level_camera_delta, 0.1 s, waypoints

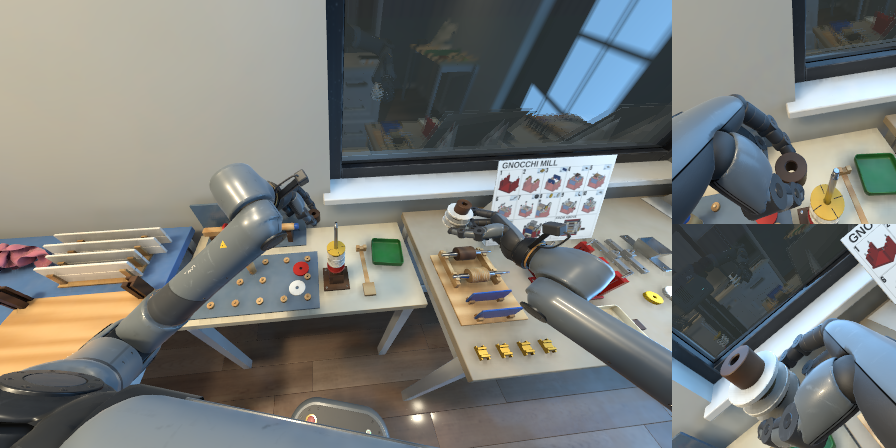R 300 405 379, -83 33 44, 51 13 85, 32, tips 17 12 124, 26 77 125, 6 45 63, -14 43 56. L -62 388 390, 50 86 6, 24 -7 -97, 14, tips 16 -25 124, 25 -66 125, 6 -45 63, -13 -42 57. Head 8 47. Camera 715, 0 73 68, 100 0 0

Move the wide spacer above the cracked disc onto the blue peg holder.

R498499500500501500485t505528495i498473493m500500500r500500500 L477500495501500500486t503486497i499514496m500500500r500501501 E497501
